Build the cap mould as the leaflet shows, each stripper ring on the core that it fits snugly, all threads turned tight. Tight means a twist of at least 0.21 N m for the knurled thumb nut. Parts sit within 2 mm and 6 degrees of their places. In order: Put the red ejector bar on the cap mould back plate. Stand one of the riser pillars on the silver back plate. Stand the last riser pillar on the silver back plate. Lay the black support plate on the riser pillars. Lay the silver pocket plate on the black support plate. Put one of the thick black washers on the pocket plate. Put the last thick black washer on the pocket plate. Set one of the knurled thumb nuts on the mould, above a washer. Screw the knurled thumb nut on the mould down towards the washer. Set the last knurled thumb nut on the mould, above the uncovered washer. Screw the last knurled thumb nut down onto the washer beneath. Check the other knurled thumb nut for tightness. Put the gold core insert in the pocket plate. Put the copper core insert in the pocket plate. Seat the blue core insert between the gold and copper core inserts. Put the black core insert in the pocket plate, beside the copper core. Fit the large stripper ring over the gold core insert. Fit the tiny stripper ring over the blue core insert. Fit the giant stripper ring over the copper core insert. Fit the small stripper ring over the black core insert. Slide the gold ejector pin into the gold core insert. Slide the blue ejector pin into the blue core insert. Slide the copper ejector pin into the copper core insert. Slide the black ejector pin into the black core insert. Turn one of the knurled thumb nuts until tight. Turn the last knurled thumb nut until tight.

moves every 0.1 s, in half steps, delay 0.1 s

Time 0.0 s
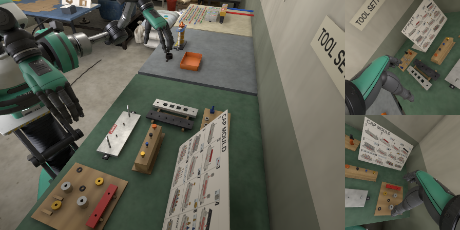C544 R431587352500600500579500439096t515488623i521606624m504606625r487607622l472604602e348562314 L487585448500600500421500562096t515512623i521394624m504394625r487393622l472396602e431597508

hold
B500503498
B500509494
B499518488
B499528482
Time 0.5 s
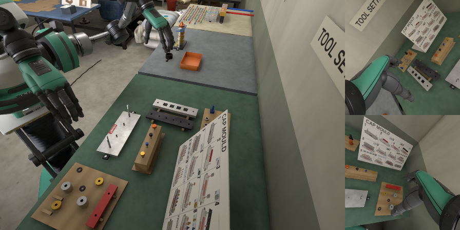C544 R432587352501600501578500437096t515488623i521606624m504606625r487607622l472604602e348562317 L489585448500600501422500563096t515512623i521394624m504394625r487393622l472396602e435597510

B499536477
B499542473
R504500503 L504502503 B499547470
B500550467
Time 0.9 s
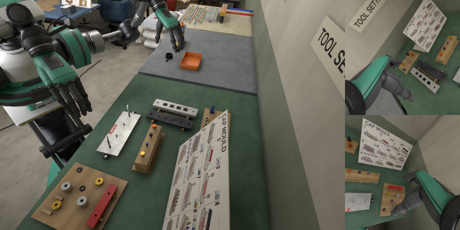C544 R437587360501600500573500431096t515488623i521606624m504606625r487607622l472604602e351562330 L502585451500600500428500569096t515512623i521394624m504394625r487393622l472396602e453597516

B500550466
B500549467
B499547470
B499542472
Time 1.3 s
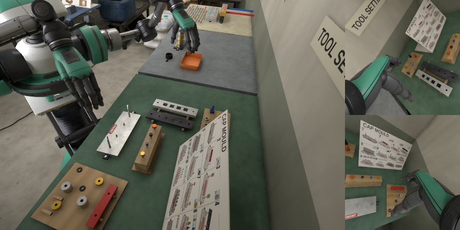C544 R445587367500600500565500424096t515488623i521606624m504606625r487607622l472604602e355562346 L519585451500600500435500576096t515512623i521394624m504394625r487393622l472396602e475597521

B499536476
B499529481
B499521486
B500512492
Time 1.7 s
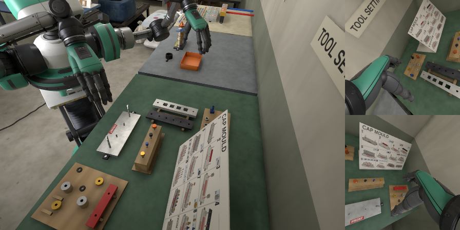C544 R450587372500600500561500420096t515488623i521606624m504606625r487607622l472604602e359562356 L528585451500600500440500580096t515512623i521394624m504394625r487393622l472396602e489597523

hold
hold
hold
hold
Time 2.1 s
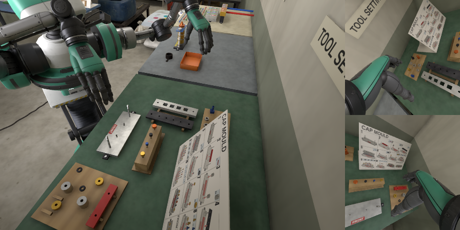C544 R449587371501600500560500420096t515488623i521606624m504606625r487607622l472604602e359562356 L528585450500600500440500580096t515512623i521394624m504394625r487393622l472396602e490597523

hold
hold
hold
hold
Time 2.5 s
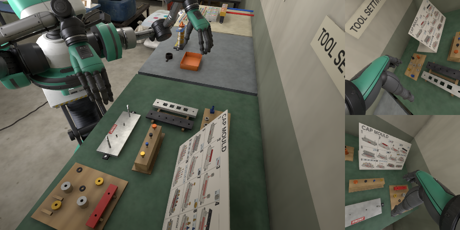C544 R450587372500600500560500420096t515488623i521606624m504606625r487607622l472604602e359562356 L529585450500600500440500580096t515512623i521394624m504394625r487393622l472396602e490597523

hold
Rr500499500
Ri501500500m501500500r500482501l500495503
Ri502500500r501452490l503467506
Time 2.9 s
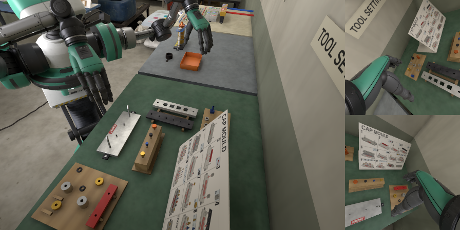C544 R450587372500600500560500420096t515488623i521606624m504606625r487602622l472604603e359562356 L529585450500600500440500580096t515512623i521394624m504394625r487393622l472396602e490597523

Rm502500500r502437461l507440489
Ri502500500r502455449l507442460
Rr502481459l502469454
Rr501497482l501494468
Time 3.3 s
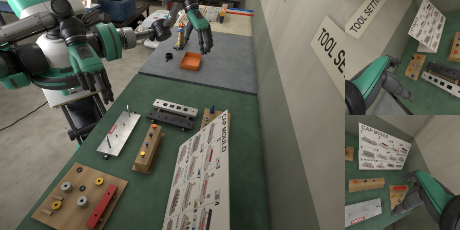C544 R450587372500600500560500420096t515488623i524605624m506606625r490540574l478538572e359562356 L529585450500600500440500580096t515512623i521394624m504394625r487393622l472396602e490597523

Rr500500496l501501491
Rr500500495l501500496
R501500502502500499500
R504504507505500497500
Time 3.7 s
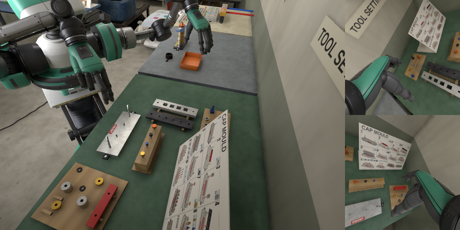C544 R450587372501600501560500420096t515488623i524605624m506606625r490540567l479539560e359562356 L529585450500600500440500580096t515512623i521394624m504394625r487393622l472396602e490597523

R504508513513502496500e497500499
R509512522522502494500e497500499
R512514530528504493500e497500499
R515516539536506491500e496504497
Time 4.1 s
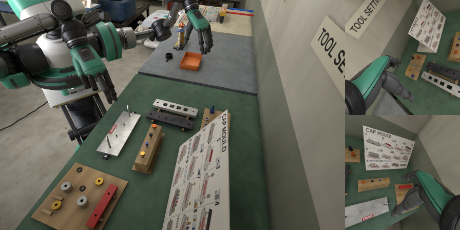C544 R452590378506598519559512420096t515488623i524605624m506606625r490540566l479539560e359563356 L529585450500600500440500580096t515512623i521394624m504394625r487393622l472396602e490597523

R517512548546510489500e496506495
R519510553554514487500e495508494
R522502558561516488500e493506495
R523494565568520489500e493506495
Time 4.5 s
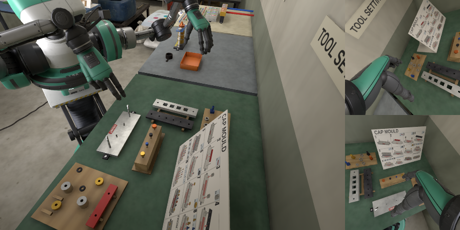C544 R457592390515585551554536424096t515488623i524605624m506606625r490540566l479539560e358564355 L529585450500600500440500580096t515512623i521394624m504394625r487393622l472396602e490597523

R525482564576528492500e493506495
R527468560584534494500e492510493
R532452551592538497500e492510493
R535440539601542502500e487512491
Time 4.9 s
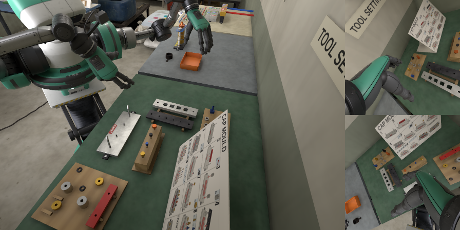C544 R463584405535540585539576448096t515488623i524605624m506606625r490540566l479539560e356565354 L529585450500600500440500580096t515512623i521394624m504394625r487393622l472396602e490597523

R538430519605548506500e488514490
R542424495611552513500e491514491
R547420468617554516500e489512492
R548426439621556521500e487514491
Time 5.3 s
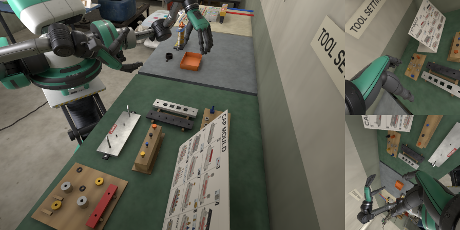C544 R474565404566476571522597512096t515488623i524605624m506606625r490540566l479539560e354568352 L529585450500600500440500580096t515512623i521394624m504394625r487393622l472396602e490597523

R546438413625556523500e487514491
R541458389627556527500e487514491
R536480369630556530500e487516491
R528506357630556530500e488514493
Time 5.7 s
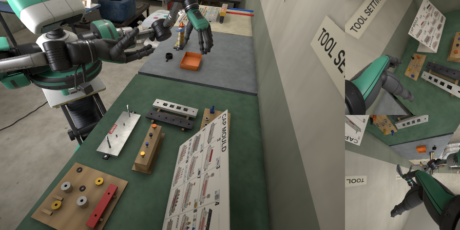C544 R484554379591458500525555580096t515488623i524605624m506606625r490540566l479539560e351570351 L529585450500600500440500580096t515512623i521394624m504394625r487393622l472396602e490597523

R516534354630556530500e489516492
R503558356629556528500
R489576365626556525500e486512494
R475584381616558523500e488510495
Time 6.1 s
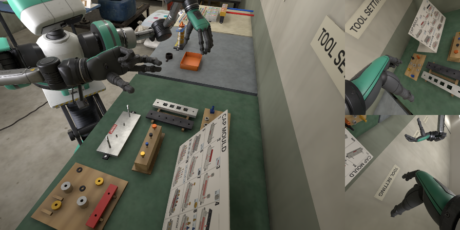C544 R486568346582509444557479580096t515488623i524605624m506606625r490540566l479539560e349573349 L529585450500600500440500580096t515512623i521394624m504394625r487393622l472396602e490597523

R462588400605560524500e488512495
R452594421597560526500e493512495
R445596442586554529500e489508496
R440590458570544530500
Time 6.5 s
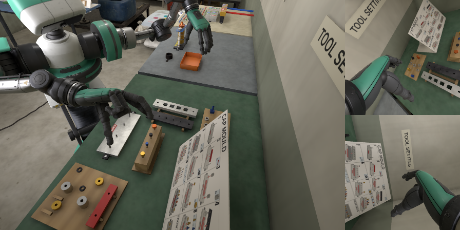C544 R475590327549567444587455521096t515488623i524605624m506606625r490540566l479539560e347575348 L529585450500600500440500580096t515512623i521394624m504394625r487393622l472396602e490597523

R440586474559536529500
R444578485552528528500
R447566497546524526500e491500500
R451556504543520524500e494496501
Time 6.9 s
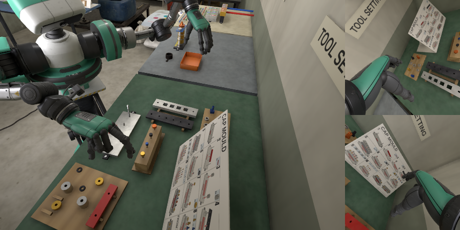C544 R462609325521593469595473485096t515488623i524605624m506606625r490540566l479539560e344576347 L529585450500600500440500580096t515512623i521394624m504394625r487393622l472396602e490597523

R456546510537516522500e494498501
R462536514531512518500e496500500
R469528513526510516500e497502499
R475520512521508512500e497502499
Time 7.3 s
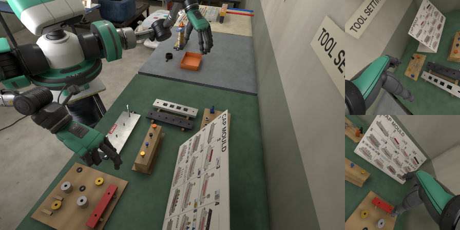C544 R453618328505600492595492471096t515488623i524605624m506606625r490540566l479539560e343577347 L529585450500600500440500580096t515512623i521394624m504394625r487393622l472396602e490597523

R481514511515506508500e497502499
R488508508510502506500e502502499
R496500502
hold
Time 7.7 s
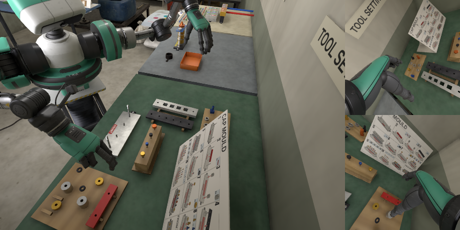C544 R450620330501600500595499469096t515488623i524605624m506606625r490540566l479539560e342577347 L529585450500600500440500580096t515512623i521394624m504394625r487393622l472396602e490597523

hold
R500498500
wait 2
R496522493
R494546483500502500500t500503501i500494501m500497500
R491572473t500508501i500489501m500492500
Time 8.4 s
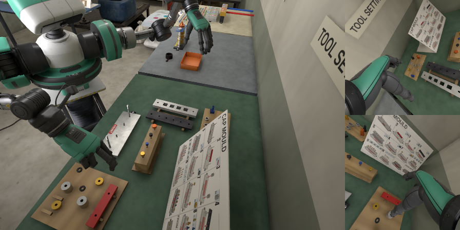C544 R449624328501600500595499468096t515488623i524604625m506606625r490540566l479539560e342579347 L529585450500600500440500580096t515512623i521394624m504394625r487393622l472396602e490597523

R490588465500502500500t500512501i500486501m500488500e498530492
R492596457500502500500t500511501i500488500m500488500
R496594455500504500500t500511500i500489500m500488500
R501586462500502500500t500512500i500489500m500488500
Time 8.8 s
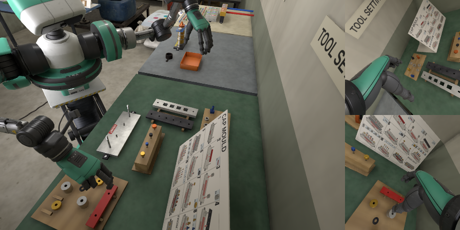C544 R448642320500600500594500467076t515500625i524589626m506593625r490540566l479539560e343587345 L529585450500600500440500580096t515512623i521394624m504394625r487393622l472396602e490597523

R504574471t500511500i500489500m500488500
R505552482499498498500t500511500i500496500m500488500
R502530490t500509500i500495500m500495500
R501514497t500503500m500495500e503502501
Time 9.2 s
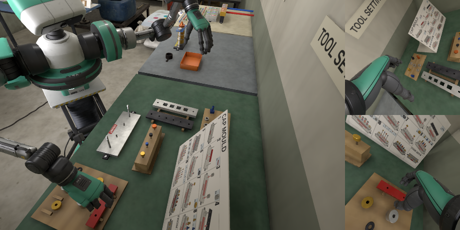C544 R449656315501600500594499467050t515514625i524579626m506578625r490540566l479539560e345594344 L529585450500600500440500580096t515512623i521394624m504394625r487393622l472396602e490597523

R500506500t500503500e503496501
R500502500t500503499i500498499m500497499
Rt501513498i499493499m500493499r500501498l500501498
Rt500502500i500499500m500499500r500501500l500501500
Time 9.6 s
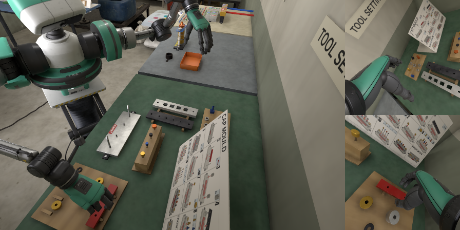C544 R449658314501600500594499467041t515519624i524575625m506575625r490540566l479539560e346593344 L529585450500600500440500580096t515512623i521394624m504394625r487393622l472396602e490597523

Rt500498501i500502501m500502501
Rt499494501r500500501l500499501
Ri500502500
hold
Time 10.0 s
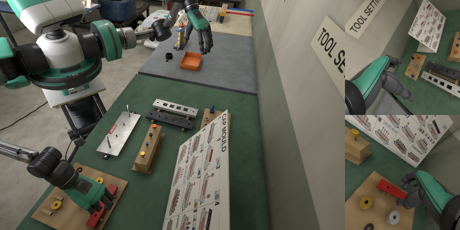C544 R449658314501600500594499467041t515519625i524575626m506576626r490540566l478539560e346593344 L529585450500600500440500580096t515512623i521394624m504394625r487393622l472396602e490597523

hold
R500514500
R498528501
R498532501
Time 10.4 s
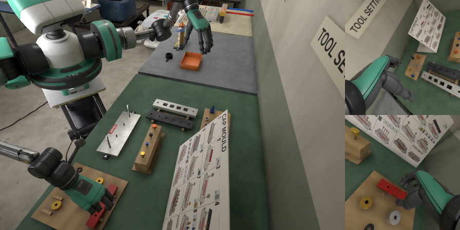C544 R449661314501600500594499467042t515518625i524575625m506576626r490540566l478539560e346595344 L529585450500600500440500580096t515512623i521394624m504394625r487393622l472396602e490597523

R500526500
R500516500
hold
hold
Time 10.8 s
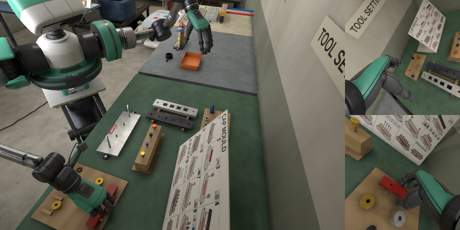C544 R449664314501600500594499467042t515518625i524575625m506576626r490540566l478539560e347596344 L529585450500600500440500580096t515512623i521394624m504394625r487393622l472396602e490597523

Rt500504500i500497500m500497500
Rt500506500i500495500m500494500
Rt500506500i500495500
Rt500505500i500495500m500494500
Rt500505500i500495500m500494500
Rt500504500i500495500m500499500
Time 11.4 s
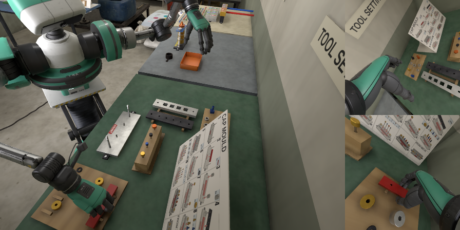C544 R449664314501600500594499467029t515525625i524570626m506569626r490540566l478539560e347596344 L529585450500600500440500580096t515512623i521394624m504394625r487393622l472396602e490597523

Rt500501500i500499500m500498499
Rt501512497i499495499m500494498r500500499l501501499
Rt502523492i499489496m500488495r500500497l501500497
Rt503531488i498484495m500484494
Rr500500497l501500497
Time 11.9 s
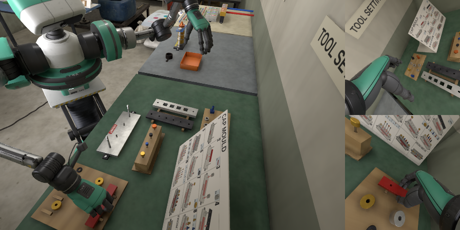C544 R449664314501600500594499467024t515528624i524567625m506567625r490540564l479539558e347596344 L529585450500600500440500580096t515512623i521394624m504394625r487393622l472396602e490597523

Rm499484494r500500497l501500497
hold
Rr500500497l500500498
Rt503530488r500500497l500500498
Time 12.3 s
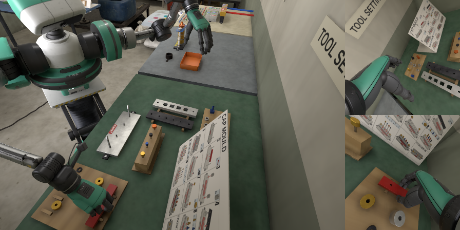C544 R449664314501600500594499467024t515528624i524567625m506567625r490540561l480539555e346596344 L529585450500600500440500580096t515512623i521394624m504394625r487393622l472396602e490597523

hold
Ri498484495r500501497l500501498
hold
hold
hold
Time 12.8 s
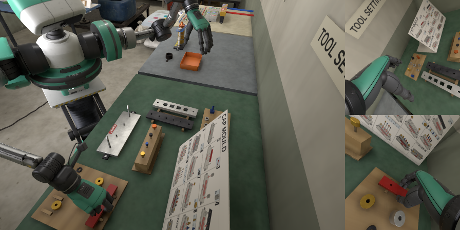C544 R449664314501600500594499467024t515528624i523567625m506567625r491541557l479540552e346596344 L529585450500600500440500580096t515512623i521394624m504394625r487393622l472396602e490597523

R499486503r499501499l500501499
R500476509
R501474524
R501476542500498500500r500502499l500501500
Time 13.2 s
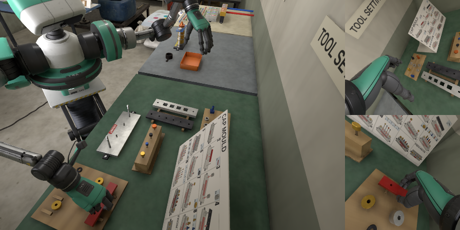C544 R449661317501600500594499467024t515528624i523567625m506567626r490542556l478541551e345595344 L529585450500600500440500580096t515512623i521394624m504394625r487393622l472396602e490597523

R499474563500496500500e489474501
R499470580500496500500e487472502
R501468593500496500500e486474503
R501464598e493472504
